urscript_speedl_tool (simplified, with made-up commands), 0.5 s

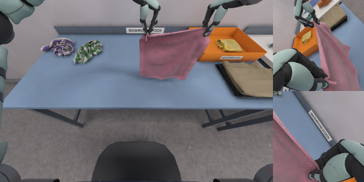R 250 171 359, 0 100 -1, -23 1 97, 0, tips 12 33 105, 18 41 105, 3 43 105. L 41 168 356, 1 100 0, -93 1 -36, 0, tips 11 -33 105, 18 -43 106, 4 -46 106. Base. Head 0 46. Camera 1274, 0 85 52, 100 0 0

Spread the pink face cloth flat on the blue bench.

right: speedl(in_tool([0.027, 0.041, 0.000, -0.04, -0.01, -0.02]), a=5)
right: rq_move(255)
right: set_thumb([0.000, 0.000, 0.000])
right: set_index([0.000, 0.000, 0.000])
right: set_middle([0.000, 0.000, 0.000])
left: speedl(in_tool([-0.043, 0.020, 0.000, 0.02, -0.04, -0.06]), a=5)
left: rq_move(255)
left: set_thumb([0.000, 0.000, 0.000])
left: set_index([0.000, 0.000, 0.000])
left: set_middle([0.000, 0.000, 0.000])
set_base([0.000, 0.000, 0.000])
set_head([0.00, 0.00])
